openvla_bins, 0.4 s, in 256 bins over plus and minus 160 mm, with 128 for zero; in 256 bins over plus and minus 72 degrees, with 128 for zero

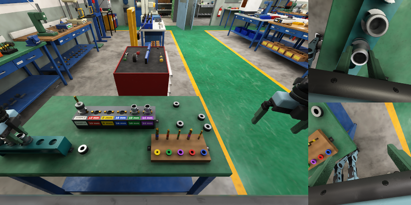R 424 78 425, 0 74 67, 94 23 -24, 110. L -595 156 540, -1 74 67, -21 -65 73, 31. Base. Head 0 42. Camera 600, 0 -74 -67

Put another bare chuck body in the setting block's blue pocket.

128 128 128 128 128 128 255 130 86 90 128 128 128 53 128 128 128 128 128
